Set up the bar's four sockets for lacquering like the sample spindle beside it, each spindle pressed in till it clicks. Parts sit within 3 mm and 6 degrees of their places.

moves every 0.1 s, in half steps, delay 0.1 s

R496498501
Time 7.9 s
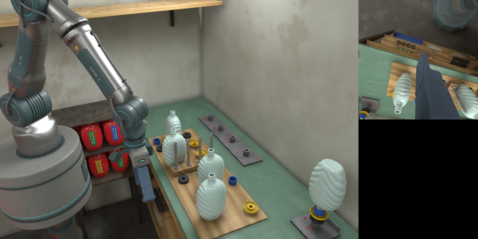C529 R462648416500600499464501593090e407510444

R499486504500502500500
R499466508500504500500
R507448521497514496500
R514438538495528495484
R521440562493544495500
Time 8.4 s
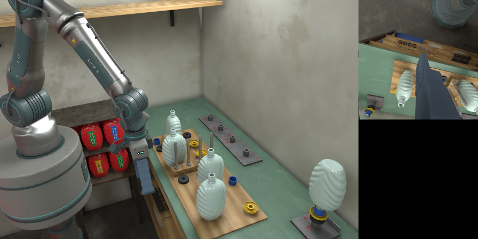C529 R464640420501600497474503596076e401507449

R528446581493554493478
R530460597495560493500
R527470603497562490475
R525480606499562490500
R523486608499560492488
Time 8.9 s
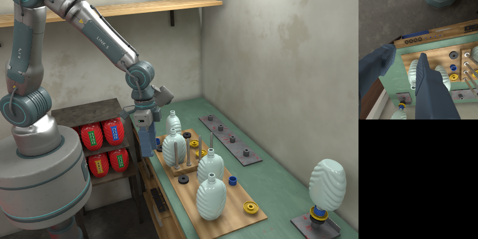C529 R473630447506599489531508595031e397503462

R523494608501560492500
R523500608501558492500
R521506608499558492500
R519510608499558490500
R519518608499556490500
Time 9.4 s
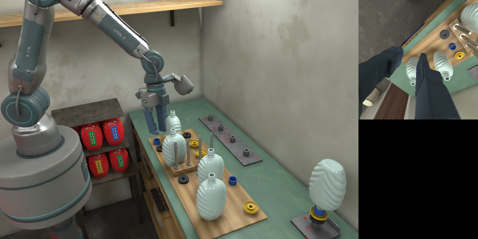C529 R479631472506599485571506570028e402505473

R521524606499554490500
R520534598499548492500
R519542588499540492500
R514544567499528494500
R508538545501516496500
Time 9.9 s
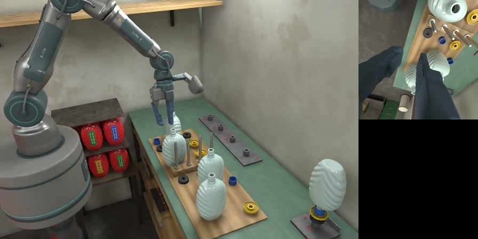C529 R485640496507598480593501537028e413513486

R503526522502506498500
hold
R498500500
hold
hold
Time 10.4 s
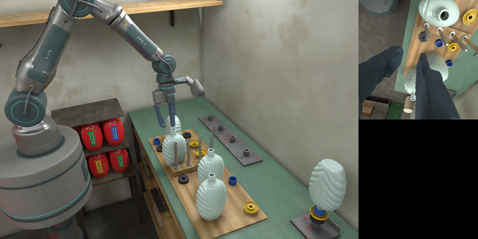C529 R486644499507598480594500535028e415515488

hold
hold
R498494498
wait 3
R498494500
R498478500
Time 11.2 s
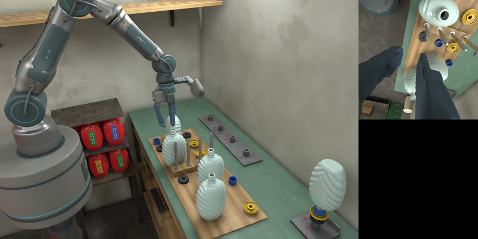C529 R486643499507598480594500535028e415514488

R496458499
R496450499
R496454499
R498472500
hold
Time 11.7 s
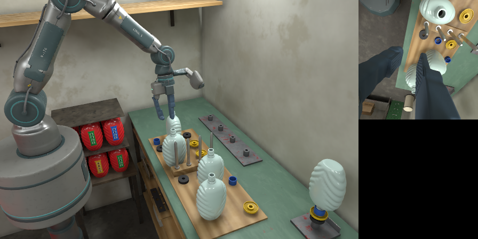C529 R485634499507598481594500535028e410511486

hold
hold
hold
R498506498e504512501
R498520498e504526501
R498538498e506542501
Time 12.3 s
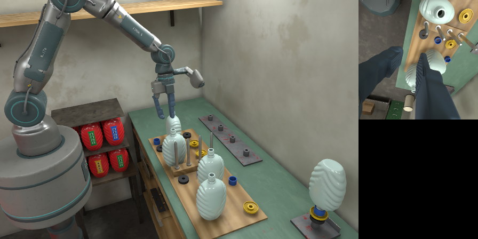C529 R485635499507598480594500535028e410513486

R498550500e508550503
R498552500e508552503
R498546500e507548503
R498540498e502544502
R496540499e504544501
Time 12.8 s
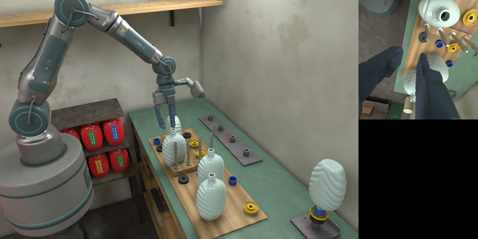C529 R485649499507598480594500535028e411525487

R498538500e502544502
R498536500e502544502
R498528500e498542498
R498514498e498528498
hold
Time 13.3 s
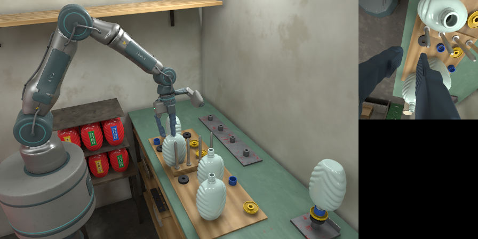C529 R485657499507598480594500535028e410534486

hold
hold
hold
R511508507
R522518511
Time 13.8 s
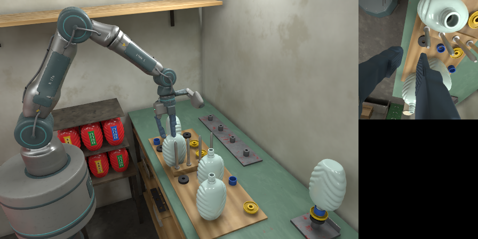C529 R486657499507598480594500535028e411535487

R528524514500498500500
R526520512
R515510506
R504502501
hold
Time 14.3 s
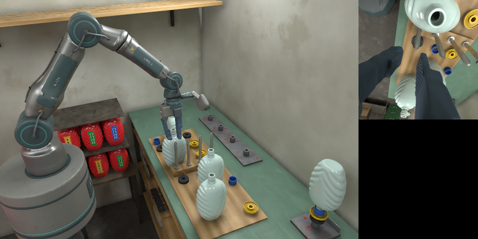C529 R492662502507598480593500536028e416539489

hold
R496520499
R496542499
R498568498
R500580500
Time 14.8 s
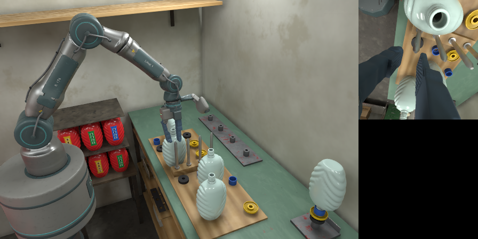C529 R491668502507598480593500536028e420542490

R498578498
R498564498
R498544498
R496532499502500498472
R496514499
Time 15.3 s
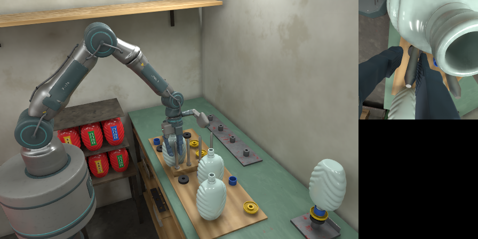C529 R492685502507598481593500536028e427550493

R494504499
hold
hold
hold
R498496500500500500500
hold
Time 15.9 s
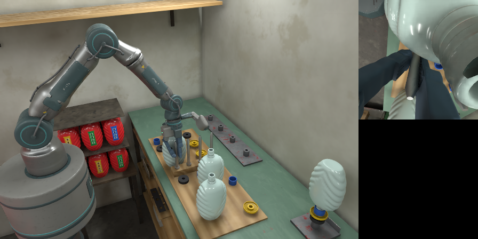C529 R491687502508598481593500536013e428550493

hold
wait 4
R498480500
R498462500
R498448498
R498444498
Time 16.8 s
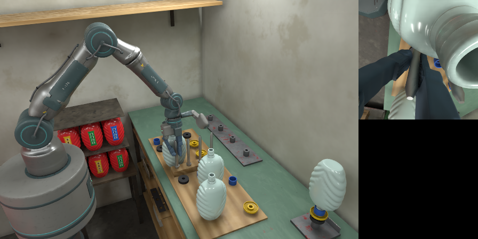C529 R491681502508598481593500536013e425547492

R498436500
R500430502
R504414501502500498500
R506402499501500496500
R495396497498500500500
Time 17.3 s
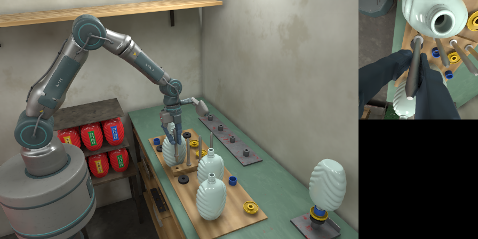C529 R492664502509598482593498536013e415538488

R485400494497500507500
R483402496497500507500
R488404498499500504500
R498404502500498500500
R507408503502498498500
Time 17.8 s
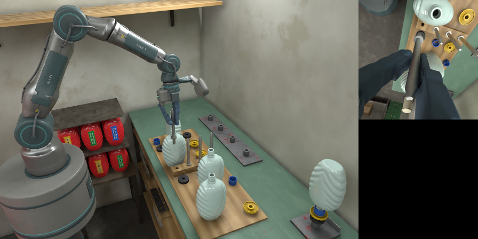C529 R489639501506598480593502536013e404531484

R507424503502500498500
R502448502
R500472500
hold
hold
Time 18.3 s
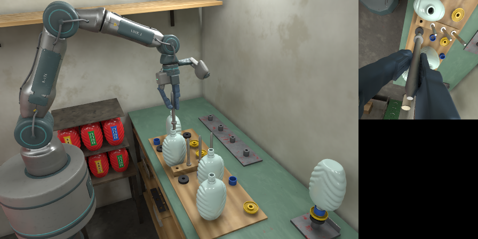C529 R491625501507598481593500536013e401529483

hold
hold
hold
R496498499
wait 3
B503500500
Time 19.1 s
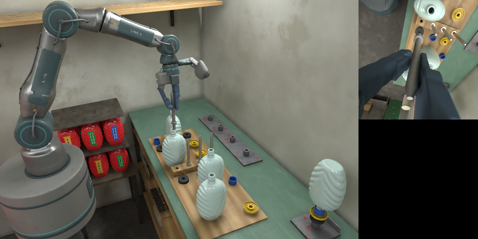C529 R491625501507598481593500536013e401529483

B513500500
B528500500
B542500500
B551500500
B556499500
